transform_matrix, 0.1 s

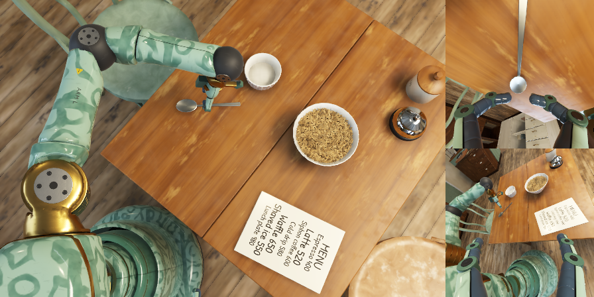R 322 -41 326, 24 72 -65, 69 -60 -41, 83, tips 0 -50 96, 0 49 97. L 323 388 59, -31 2 -95, -8 -100 0, 18, tips 0 15 84, 0 -13 84. Camera 335 49 896, 2 24 -97, 99 -11 -1
right matrix: 0.684 0.687 0.245 0.322 0.343 -0.599 0.723 -0.041 0.643 -0.411 -0.646 0.326; gripper: 0.083; thumb: 0.000 -0.050 0.096; index: 0.000 0.049 0.097
left matrix: 0.948 -0.079 -0.307 0.323 -0.077 -0.997 0.021 0.388 -0.308 0.004 -0.951 0.059; gripper: 0.018; thumb: 0.000 0.015 0.084; index: 0.000 -0.013 0.084

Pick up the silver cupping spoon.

right matrix: 0.684 0.687 0.245 0.322 0.343 -0.599 0.724 -0.041 0.644 -0.411 -0.645 0.326
left matrix: 0.932 -0.075 -0.355 0.329 -0.071 -0.997 0.024 0.390 -0.356 0.003 -0.934 0.049; gripper: 0.021; thumb: 0.000 0.016 0.084; index: 0.000 -0.016 0.084
